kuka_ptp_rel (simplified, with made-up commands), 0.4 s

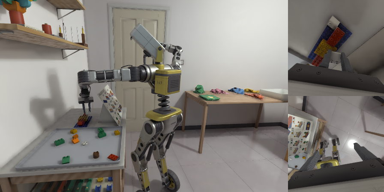R joints 148 46 -112 104 -47 103 -125, 345 -205 466, 0 0 -100, 0 -100 0, 110. L joints 83 63 -104 83 -90 75 11, 442 409 86, -9 1 -100, -15 -99 0, 30. Torso joints 421. Base. Camera -688 777 503, 72 -64 -25, -66 -75 1

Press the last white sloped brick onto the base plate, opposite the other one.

R: PTP_REL {A1 0.01, A2 -0.08, A3 0.02, A4 -0.02, A5 0.03, A6 -0.01, A7 0.05}
L: PTP_REL {A1 -2.01, A2 -11.85, A3 0.92, A4 -10.13, A5 -0.66, A6 -0.39, A7 -17.01}
L: GRIP(0.0)
